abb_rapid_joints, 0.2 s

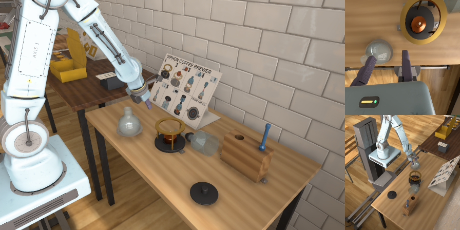R joints -1 17 -5 131 29 10 136, 498 -11 192, 42 3 -91, 13 -99 2, 62. Torso joints 492. Camera 36 -697 641, 56 65 -51, 76 -64 2
MoveAbsJ [-1.4,16.8,-4.9,131.2,29.3,10.1,136.5], vmax, fine, tool0;
g_MoveTo 61.9;
Set_torso [492.0];

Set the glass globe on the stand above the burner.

MoveAbsJ [1.3,15.2,5.4,136.6,35.7,2.9,135.2], vmax, fine, tool0;
